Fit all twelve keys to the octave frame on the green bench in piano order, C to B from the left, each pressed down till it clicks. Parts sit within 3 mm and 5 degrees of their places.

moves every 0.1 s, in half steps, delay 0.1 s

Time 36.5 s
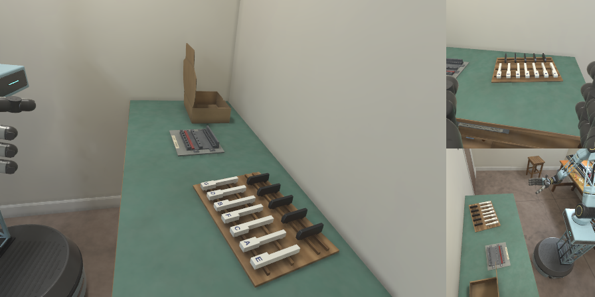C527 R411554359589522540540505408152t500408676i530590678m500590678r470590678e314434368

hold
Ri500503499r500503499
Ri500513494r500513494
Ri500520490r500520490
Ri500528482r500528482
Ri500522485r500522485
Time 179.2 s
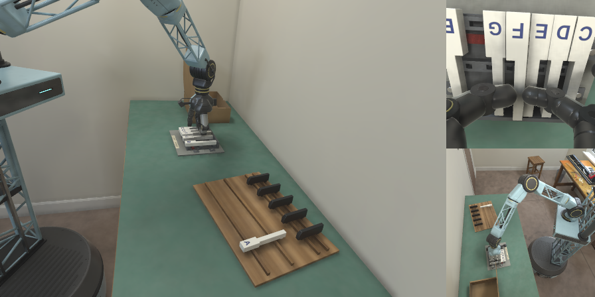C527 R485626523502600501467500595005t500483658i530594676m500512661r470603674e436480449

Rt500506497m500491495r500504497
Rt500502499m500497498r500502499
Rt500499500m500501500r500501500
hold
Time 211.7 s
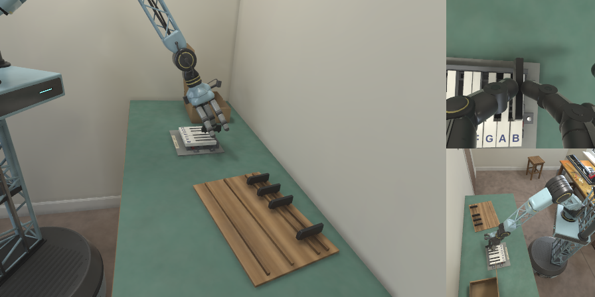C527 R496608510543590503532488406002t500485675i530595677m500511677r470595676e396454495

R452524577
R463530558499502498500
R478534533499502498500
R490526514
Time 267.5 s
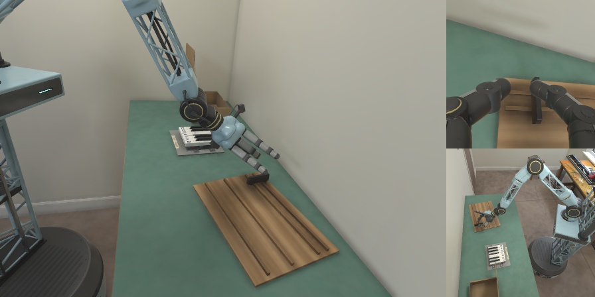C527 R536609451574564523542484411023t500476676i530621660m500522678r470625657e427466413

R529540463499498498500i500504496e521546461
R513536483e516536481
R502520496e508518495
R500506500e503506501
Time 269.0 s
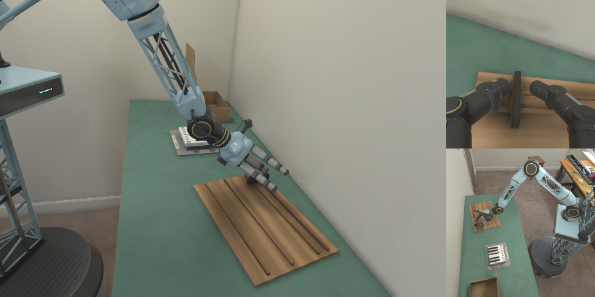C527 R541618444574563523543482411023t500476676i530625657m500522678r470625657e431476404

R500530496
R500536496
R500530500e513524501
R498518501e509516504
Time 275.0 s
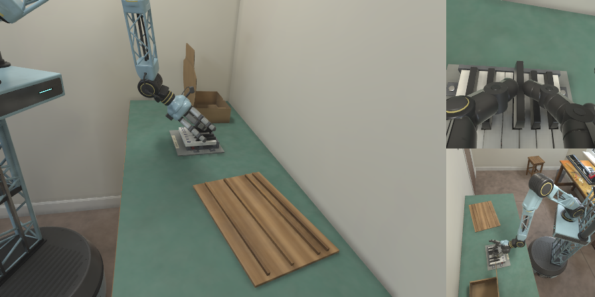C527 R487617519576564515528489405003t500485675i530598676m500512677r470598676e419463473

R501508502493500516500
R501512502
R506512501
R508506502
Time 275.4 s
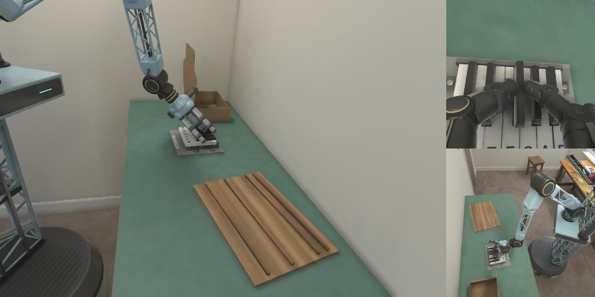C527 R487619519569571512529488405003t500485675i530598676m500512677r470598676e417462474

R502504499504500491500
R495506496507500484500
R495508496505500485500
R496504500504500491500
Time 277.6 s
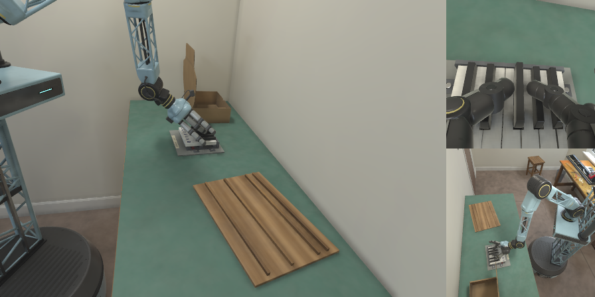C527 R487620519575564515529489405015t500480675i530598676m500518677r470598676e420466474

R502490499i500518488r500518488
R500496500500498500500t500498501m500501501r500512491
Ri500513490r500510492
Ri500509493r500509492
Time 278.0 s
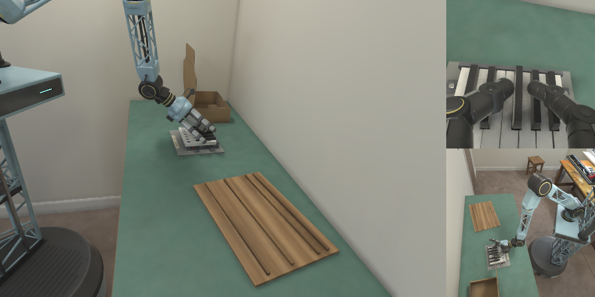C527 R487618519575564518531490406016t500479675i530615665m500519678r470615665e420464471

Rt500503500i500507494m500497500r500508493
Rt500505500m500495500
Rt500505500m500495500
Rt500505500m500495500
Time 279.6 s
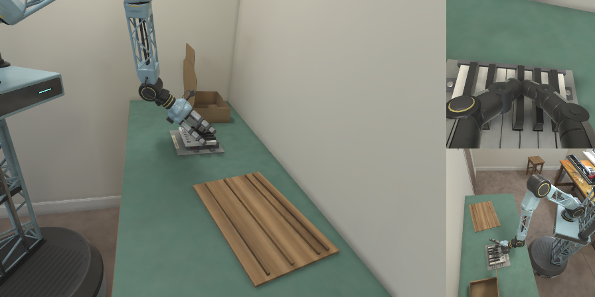C527 R487621520575564518532489406000t500490676i530614666m500508678r470615665e422467472

Ri500502498m500491497r500502498
Ri500502498r500503498
Ri500503498m500491497r500503498
R502506499t500503499i500503498m500493497r500503498
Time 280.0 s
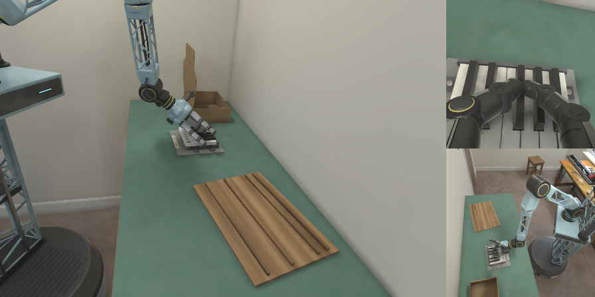C527 R487621520575564518532489406000t500490675i530614665m500509678r470615665e422467472

R502500499t500497500i500505496m500500499r500504496
R500498500t500491500i500507494m500508500r500507494
Rt500489500i500508494m500511500r500508493
R500494500
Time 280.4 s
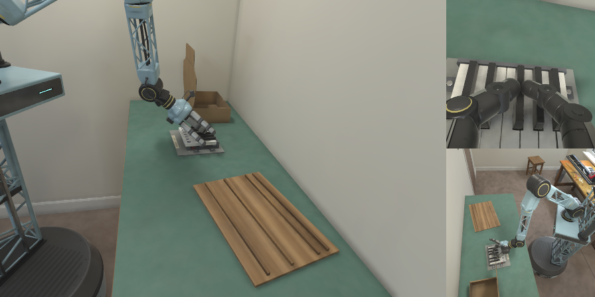C527 R487621520575564518532489406003t500486675i530621660m500512678r470621660e422467472

R500484500
R500474500m500502500
R500466500
R496458498t500496500m500503500
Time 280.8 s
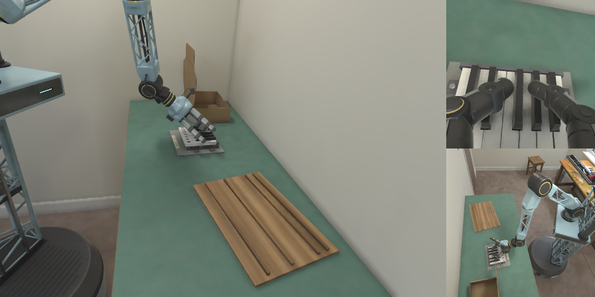C527 R487617520575564518531490406017t500479676i530625657m500519678r470624657e420464471

R492450495t500493500m500507500
R487444491t500490500m500510500
R478444488t500488500m500511500
R468448482t500488500m500512500
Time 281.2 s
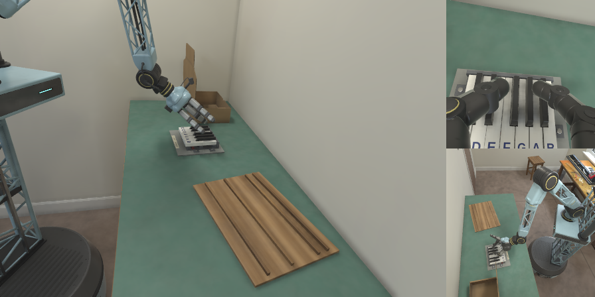C527 R486608519575564518532490406028t500473676i530625657m500525678r470625657e414455468

R460452478t500487500m500512500
R456458475t500488500m500512500
R456460475t500488500m500511500
R459462476
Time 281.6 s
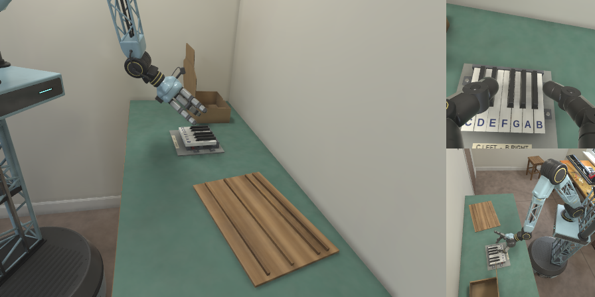C527 R476596514575564518532490406059t500458676i530625657m500540678r470625657e405445464

R460464478
R465470482
R472474485
R478480488
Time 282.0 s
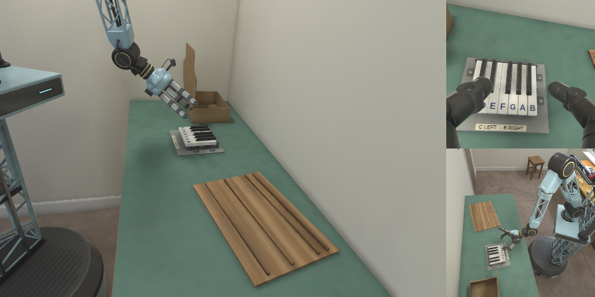C527 R468589509575564518531490406071t500452676i530625657m500546678r470625657e396437460

R485486491
R491492494
R496496498
hold
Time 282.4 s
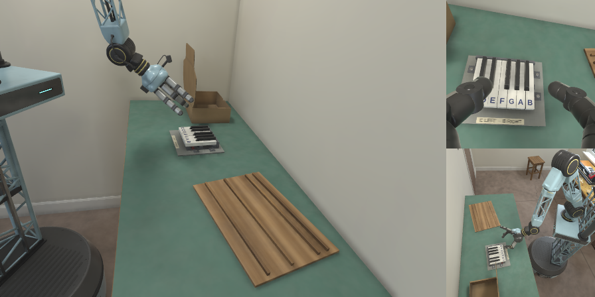C527 R465586508575564518531490406071t500452676i530625657m500546678r470625657e391434459

hold
hold
hold
hold
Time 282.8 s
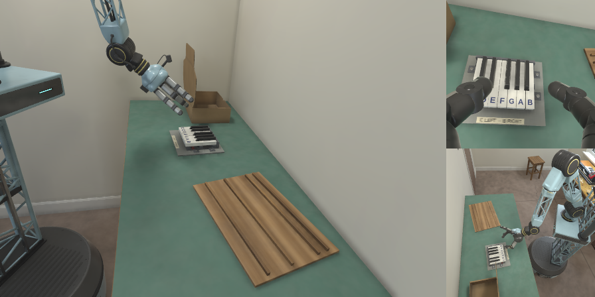C527 R465586508575564518531490406071t500452676i530625657m500546678r470625657e391433459

hold
hold
hold
hold
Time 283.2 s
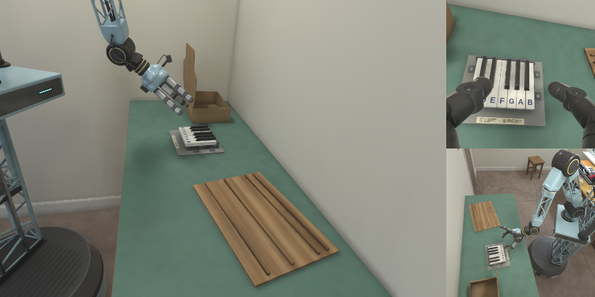C527 R465586508575564518531490406071t500452676i530625657m500546678r470625657e391433459

done
